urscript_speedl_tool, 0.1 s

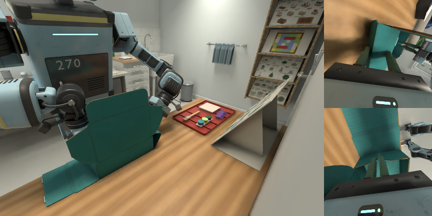R -256 373 385, 1 100 -1, -65 1 76, 10. L -59 369 550, -51 69 -52, -53 -72 -44, 48. Base. Camera 442, 0 45 89, 100 -1 0

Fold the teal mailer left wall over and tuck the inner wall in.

speedl(in_tool([0.000, 0.000, 0.000, 0.00, 0.00, 0.00]), a=5) # right
rq_move(222) # right
speedl(in_tool([0.013, 0.067, 0.043, 0.80, 0.75, 0.16]), a=5) # left
rq_move(139) # left
set_base([0.000, 0.000, 0.00])
